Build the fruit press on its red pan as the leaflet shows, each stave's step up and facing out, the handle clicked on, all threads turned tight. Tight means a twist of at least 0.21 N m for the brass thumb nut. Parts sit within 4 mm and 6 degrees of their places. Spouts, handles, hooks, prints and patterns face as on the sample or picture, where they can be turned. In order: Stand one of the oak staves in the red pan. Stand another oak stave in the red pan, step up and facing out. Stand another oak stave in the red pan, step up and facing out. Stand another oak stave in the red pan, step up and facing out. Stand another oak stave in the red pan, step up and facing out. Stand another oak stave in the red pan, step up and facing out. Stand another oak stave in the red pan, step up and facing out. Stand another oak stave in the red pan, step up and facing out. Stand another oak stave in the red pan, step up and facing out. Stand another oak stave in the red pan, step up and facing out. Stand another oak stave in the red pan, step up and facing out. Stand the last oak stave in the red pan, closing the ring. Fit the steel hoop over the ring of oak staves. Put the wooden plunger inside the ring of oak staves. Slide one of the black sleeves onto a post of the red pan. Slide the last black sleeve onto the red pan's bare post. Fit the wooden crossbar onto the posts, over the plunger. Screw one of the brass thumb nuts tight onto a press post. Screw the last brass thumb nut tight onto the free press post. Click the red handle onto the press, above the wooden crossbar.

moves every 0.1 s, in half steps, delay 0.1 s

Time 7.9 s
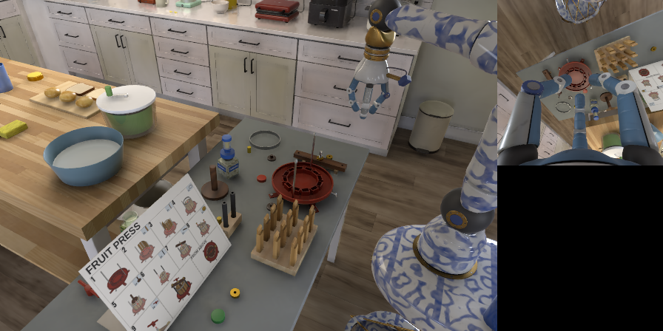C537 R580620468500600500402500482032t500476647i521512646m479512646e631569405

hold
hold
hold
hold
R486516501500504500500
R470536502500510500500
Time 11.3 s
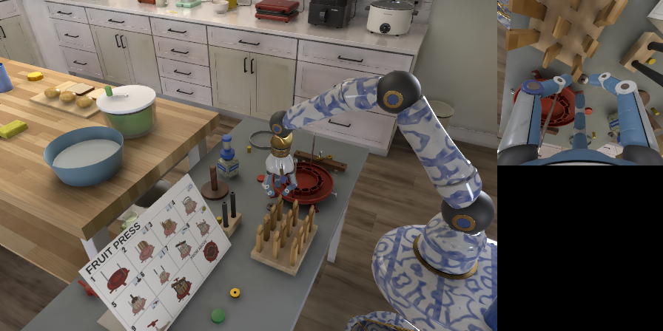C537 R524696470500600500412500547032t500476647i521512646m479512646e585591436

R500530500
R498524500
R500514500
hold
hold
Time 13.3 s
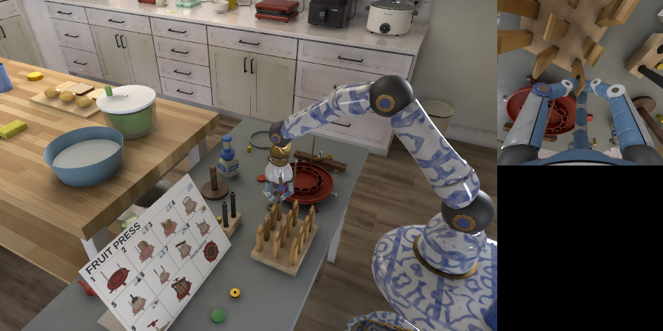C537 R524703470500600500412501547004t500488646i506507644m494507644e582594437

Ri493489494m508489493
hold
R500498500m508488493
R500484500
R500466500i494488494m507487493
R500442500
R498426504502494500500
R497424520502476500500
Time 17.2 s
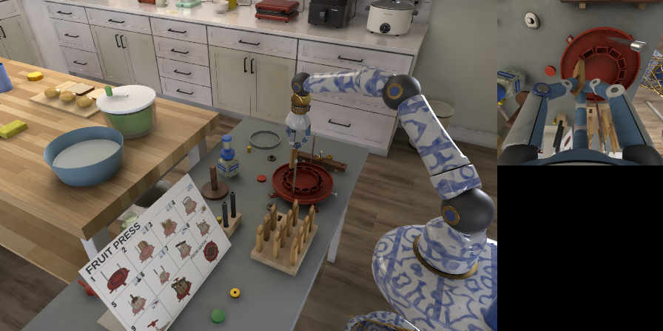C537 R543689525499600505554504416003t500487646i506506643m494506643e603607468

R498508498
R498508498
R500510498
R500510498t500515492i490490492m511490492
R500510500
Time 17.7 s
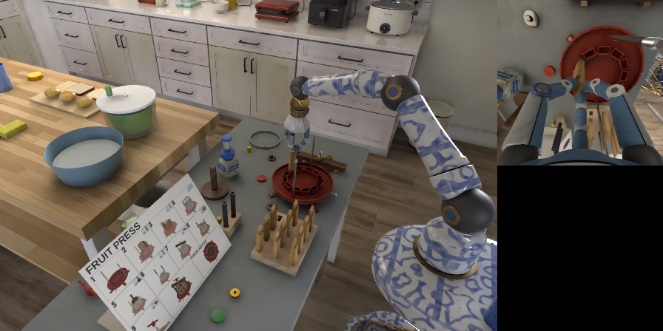C537 R543691524499600505555505416003t500487646i506506643m494506643e602607468

R500510500
R500510500
R500510500
R500510500
R500510500
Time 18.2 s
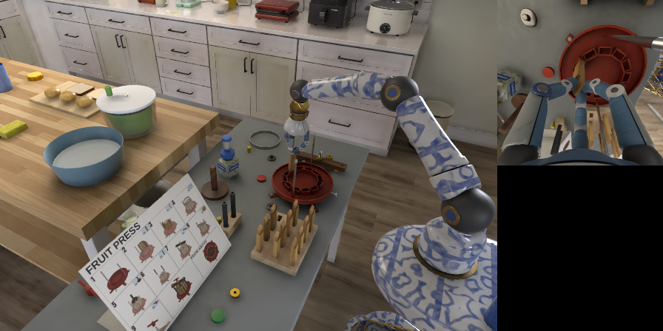C537 R543694524499600505555505416003t500487646i506506643m494506644e602608469

R500510500
R500508500
R500500500
hold
hold
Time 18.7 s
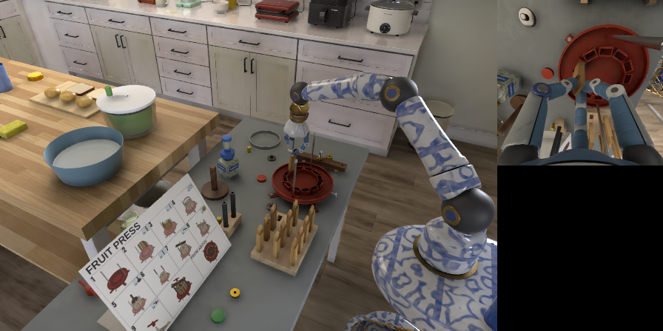C537 R543696524499600506555505416003t500487646i506506643m494506644e602608469

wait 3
Rt500514493i491491493m510491493
Rt500506497i496496497m504496497
Rt500499500i501500500m499500500
R500498500t500499500
Rt500499500i501501500m499501500
R500500500t500499500i502501500m498501500
Rt500497499i503502500m497502500
Rt500491499i511505501m490505501
Ri511504502m490504502
Ri509503502m491503502
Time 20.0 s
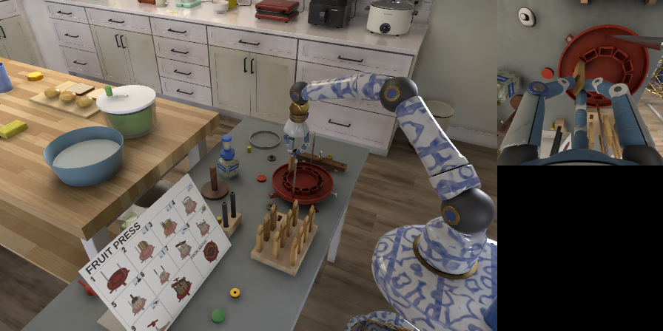C537 R543696524499600505555505416015t500481646i510508644m489508644e602608469

Ri505502502
Rm497501501
Rt500500501
hold
Ri501500500
hold
R500482500
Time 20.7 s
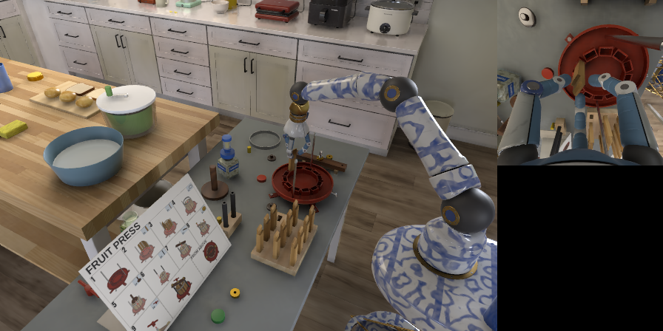C537 R543696524499600505555505416031t500476647i520512646m480512646e602608469

R500460498
R489456489500498500500
R474468476500496498500
R449484457500492498500
R428494438498488498500
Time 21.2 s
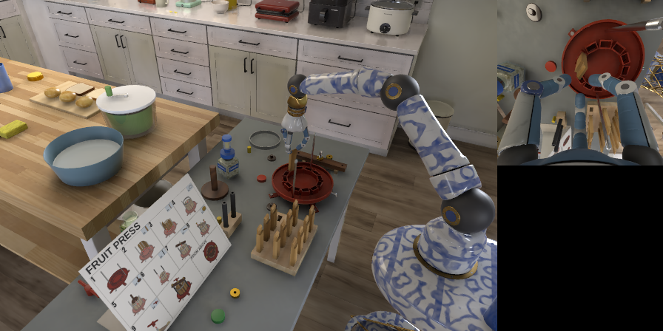C537 R539688521500600506556505417032t500476647i521512646m480512646e601606467

R417500423498486500500
R416504411498484500500
R430504398498484498500
R447504387498482498500
R471502382498482500500
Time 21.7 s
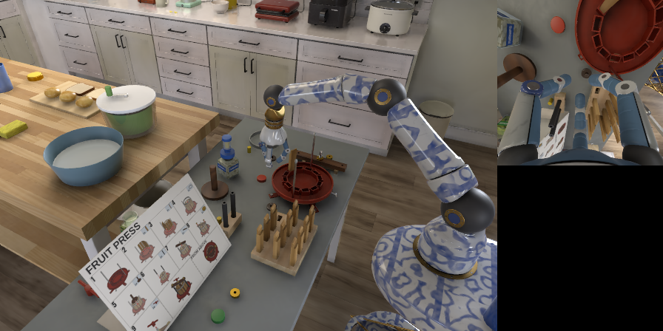C537 R519689498500600504567503426032t500476647i521512646m480512646e590606460

R492502376498482500500
R504502375498482500500
R510504373498482498500
R512504373496482498500
R514502375496482498500
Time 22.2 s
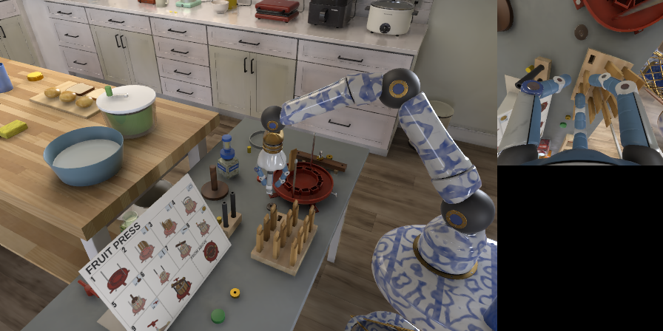C537 R518689465500600503578502438032t500476647i521512646m480512646e591594449

R514502375496482498500
R514504377496482498500
R511504389498484498500
R508506409498488500500
R506516439498492500500
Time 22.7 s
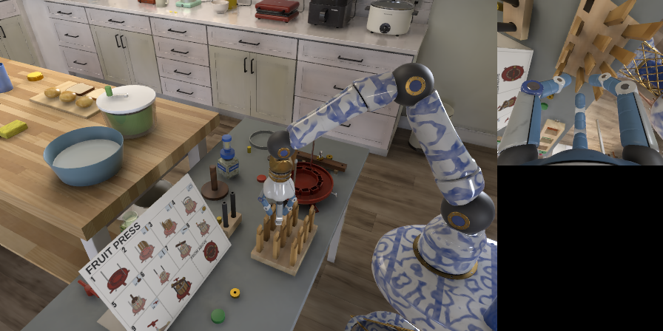C537 R521690434500600501587500451032t500476647i521512646m480512646e592587437

R504524472
R501522492
hold
R500502500
hold
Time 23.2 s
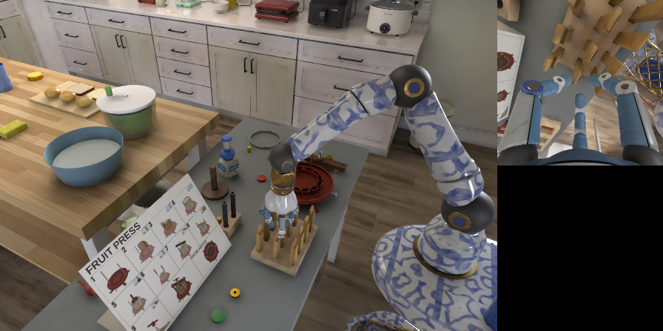C537 R522694428500600501588500453032t500476647i521512646m480512646e590587436

hold
R502512496
R501522492
R500528492
R500530496
R500528498
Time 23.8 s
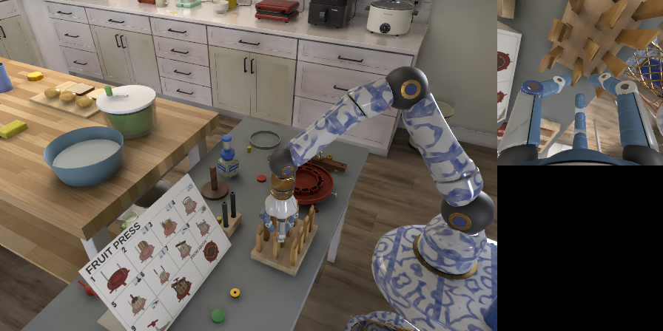C537 R522698427500600501588500453032t500476647i521512646m480512646e588588436

R500520500
R500510500
hold
hold
Rt500504499i498499500m502499500
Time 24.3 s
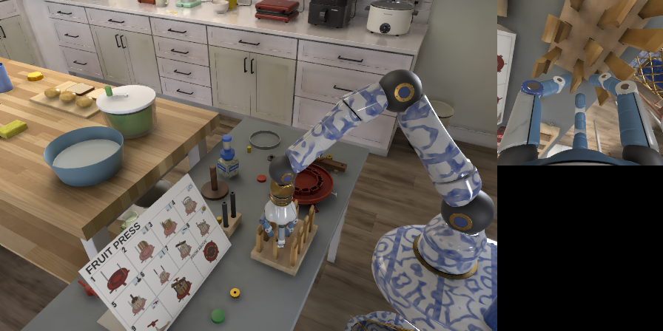C537 R522703427500600500588500453032t500476647i521512646m480512646e586590437

Rt500506499i496498500m504498500
Rt500506500
Rt500504500i496498500m504498500
Rt500504500i496498500m504498500
Rt500505500i496498500m504497500
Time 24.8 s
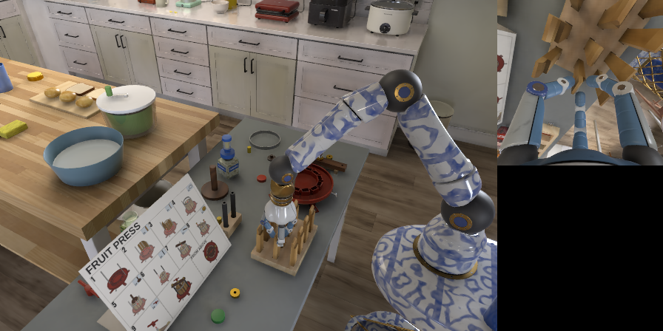C537 R522703427500600500588500453021t500482646i516510646m484510646e586590436

Ri496497500m504497500
Rt500505500i496497500m504497500
Rt500501500i496497500m504497500
Rt500501499i499499499m502499499
Rt500507496i493495495m508495495
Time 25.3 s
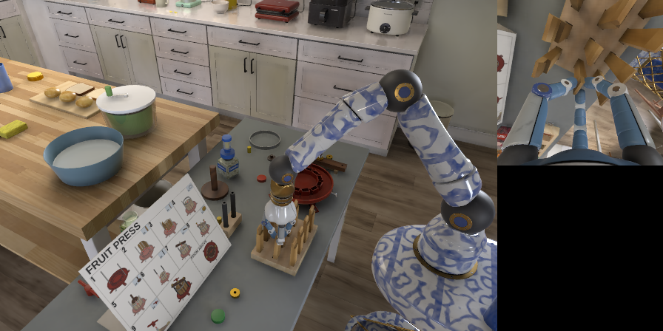C537 R522703427500600500588500453012t500486647i512507647m488507647e586590436

Rt500513493i487492491m514491491
Rt500516491i484490489m516489488
Rt500516492i488490492m512490491
Ri490490493m510490492
R502500500i491490494m509489493
Rt500514492i491490493
R500498500
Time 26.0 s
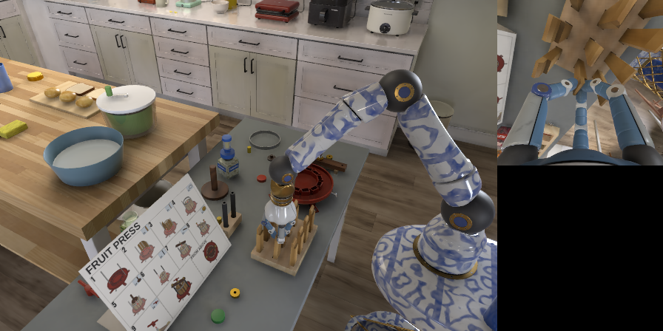C537 R522703427500600501588500453004t500488646i506506644m494506644e586590436

R500482500
R500464500t500515492i492489493m508488492
R502440500
R502420502
R500396504498504498500t500515492i488491491m512491491
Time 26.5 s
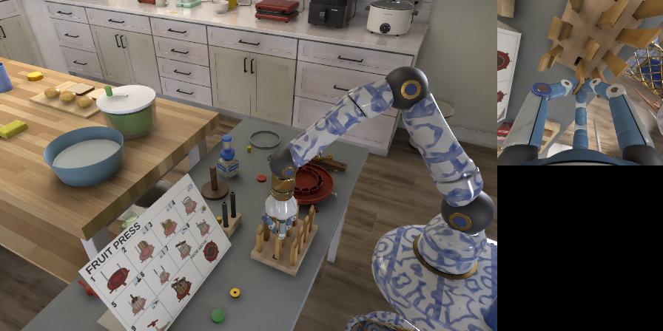C537 R522696427500600501588500453003t500487646i506505644m494505644e590587435

R501384512498512498500
R498394538500538498500
R498414568500566498500
R498446590500586498500
R498472600500596498500
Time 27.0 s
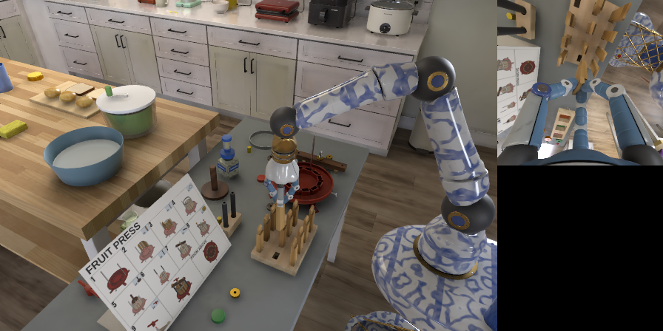C537 R522670434501600500573500431003t500487646i506506644m494506644e599580431

R498486602500600498500
R498490604500600498500
R504492604502600498500
R508492600502600498500
R514490599502600498500
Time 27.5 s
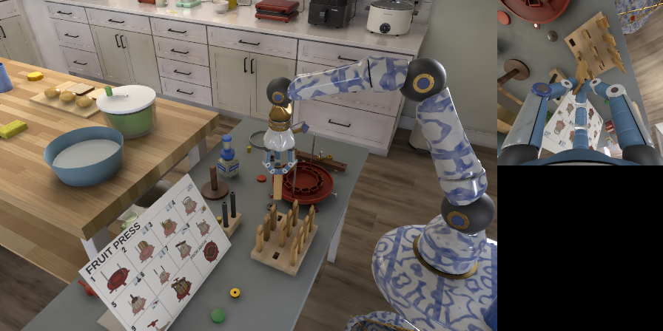C537 R522665461502600499491499400003t500487646i506506644m494506644e597584436

R520490599502598496500
R524490599502598496500
R528492596502600498500
R534492596502600498500
R538490596502598496500
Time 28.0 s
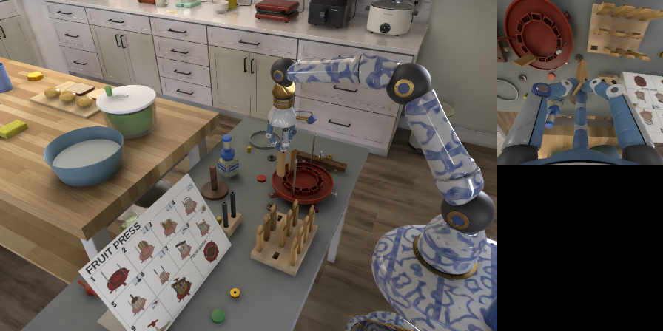C537 R528662487503600498416501446003t500487646i506506644m494506644e593589443

R540490596504598496500
R540492594504596496500
R533494584504584498500
R523498575504568498500
R502512558502542498500
